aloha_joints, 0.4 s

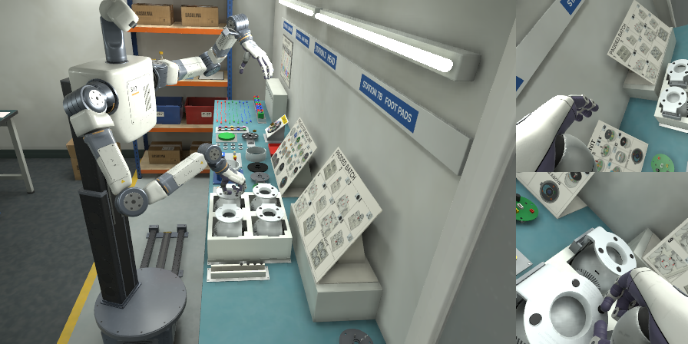R joints 28 15 -51 105 17 -79 26, 488 11 166, -5 -3 -100, 87 49 -6, 5, tips 17 33 106, 18 61 108, 7 43 74, -10 40 66, -21 39 59. L joints 80 72 -38 111 92 -95 15, 470 343 572, 0 0 -100, -93 38 0, 96, tips 15 21 118, 21 -114 119, 4 -115 121, -13 -115 117, -28 -113 96. Torso joints 862. Base. Camera 858 -1173 929, -20 86 -47, 97 24 4
[1.390, 1.258, -0.666, 1.931, 1.607, -1.652, 0.270, 1.00, 0.015, 0.021, 0.118, 0.021, -0.114, 0.119, 0.004, -0.115, 0.121, -0.013, -0.115, 0.117, -0.028, -0.113, 0.096, 0.487, 0.264, -0.882, 1.834, 0.305, -1.386, 0.460, 0.05, 0.017, 0.033, 0.106, 0.018, 0.061, 0.108, 0.007, 0.043, 0.074, -0.010, 0.040, 0.066, -0.021, 0.039, 0.059, 0.862, 0.000, 0.000, 0.000]

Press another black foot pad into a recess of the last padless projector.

[1.391, 1.257, -0.667, 1.931, 1.607, -1.653, 0.271, 1.00, 0.015, 0.021, 0.118, 0.021, -0.115, 0.118, 0.004, -0.116, 0.120, -0.013, -0.115, 0.117, -0.028, -0.113, 0.096, 0.498, 0.425, -0.757, 1.878, 0.459, -1.319, 0.351, 0.05, 0.017, 0.032, 0.106, 0.017, 0.062, 0.109, 0.007, 0.044, 0.073, -0.010, 0.040, 0.066, -0.022, 0.040, 0.058, 0.862, 0.000, 0.000, 0.000]
